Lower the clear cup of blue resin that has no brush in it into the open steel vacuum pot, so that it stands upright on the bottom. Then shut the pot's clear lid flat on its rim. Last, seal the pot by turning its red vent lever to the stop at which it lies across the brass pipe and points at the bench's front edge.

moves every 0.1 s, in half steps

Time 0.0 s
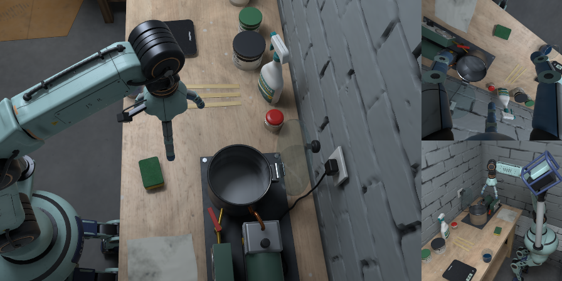C566 R480685344499600500493500600142t500418647i571541647m429541647e406648307

Rt500501500i499500500m501500500
R494506509500502500500t500512500i490494500m510494500
R487516524500504500500
R476528546500508500500t500510499i491495499m509495499
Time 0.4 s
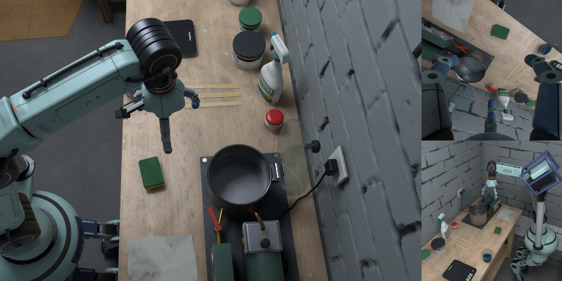C566 R478688348500600500496500600126t500429647i561535647m439535647e405648307

R467540565500512500500t500507499i491495499m509495499
R459552582500516500500t500506500i496498500m504498500
R453558591502516500500t500505500i496497500m504498500
R450560594502518500500t500498501i494496501m506496501
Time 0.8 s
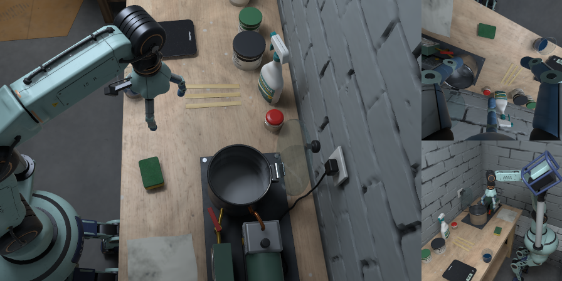C566 R468700366500600499508501600111t500436647i555532647m445532647e403647310

R450560596502518500500t500508502i481489500m519489500
R450562598502518500500t500502500i499500500m501500500
R450562596502518500500t500510500i492496500m508496500
R450562596504518501500t500498498i509505499m491505499
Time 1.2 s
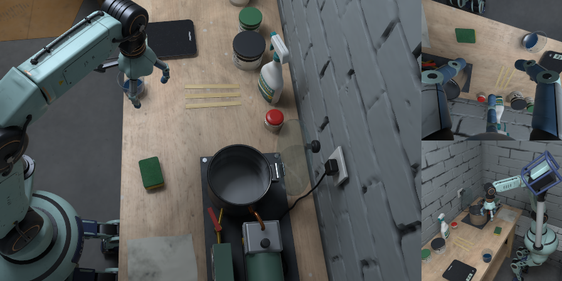C566 R457713387500600499522501598093t500442647i546527647m454527647e405649317

R450560594504518501500t500497499
R450562596502518500500
R450562596502518500500
R453564592502518500500
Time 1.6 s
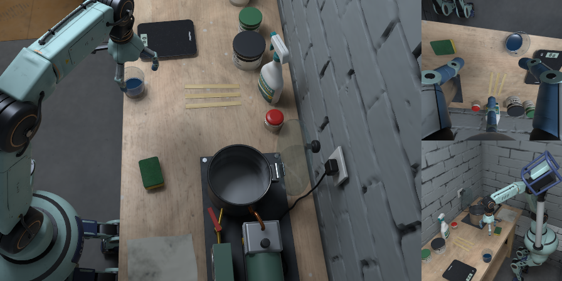C566 R447725406500600499533501594107t500438646i553530646m447530646e407653330

R456570587502518500500
R463576574502514500500
R469580563504510501500
R476582548504506501500
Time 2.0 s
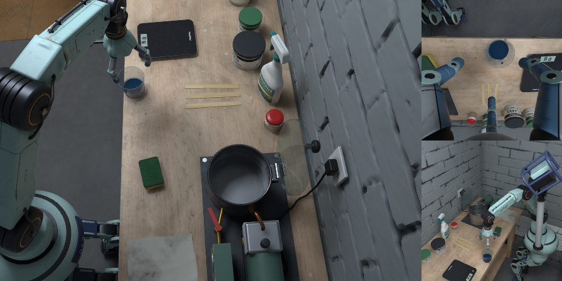C566 R438744424500600500544500590107t500438646i553530646m447531646e408660344

R483582535
R489572524
R493556515
R496534507
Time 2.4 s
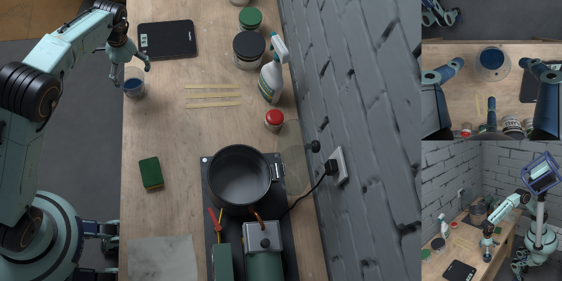C566 R436758428500600500544500590107t500438646i553530646m447531646e409665351

hold
hold
hold
R500500500
R500504500t500502500i499500500m501499500
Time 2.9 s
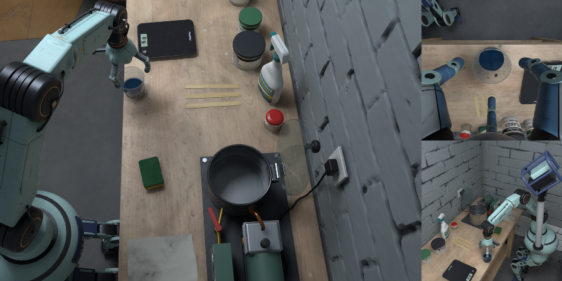C566 R436759428500600501544499590107t500438646i553530646m447531646e409666351

R500520500
R500536500t500503500i498499500m502499500
R500546500
R500550500t500504500i495497500m505497500
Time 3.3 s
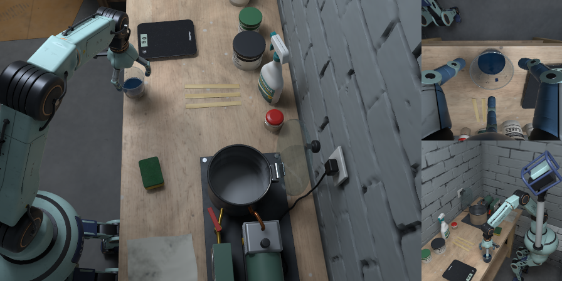C566 R436766428500600500544500590103t500441646i552530646m448530646e410668353

R500542500i495497500m505497500
R500532500t500503500i495497500m505497500
R500518498t500502500
Rt500502500
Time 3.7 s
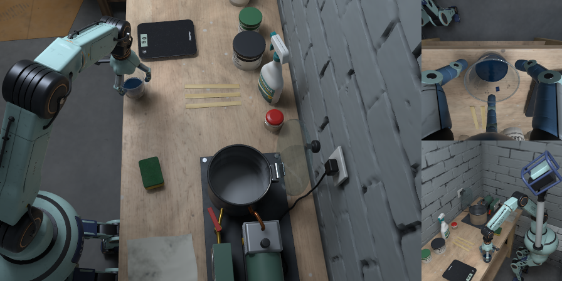C566 R435773428500600500544500590094t500444646i547527646m453527646e411670355

Rt500503500
Rt500501500i495497500m505497500
Rt500506500i489494500m511494500
Rt500510500i495497500m505497500
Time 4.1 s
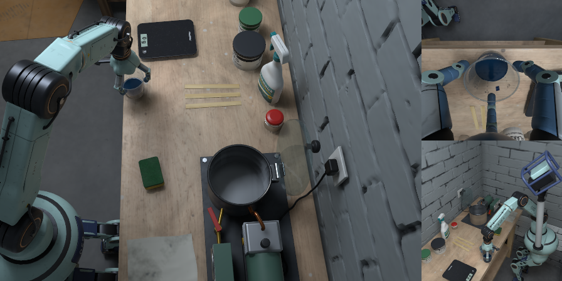C566 R436773428500600501544499590086t500447646i543525646m456525646e411670355

Rt500501500m502499500
Rt500504500i493496499m507497499
Rt500508499i486492498m513492498
R500496500t500510499i485492498m515492498
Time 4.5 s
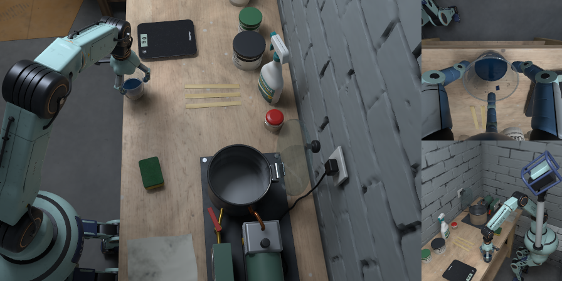C566 R436773428500600500544500590081t500449646i541523646m458523646e411670355

R500480500
R502458498
R507438495i487493498m513493498
R510426490
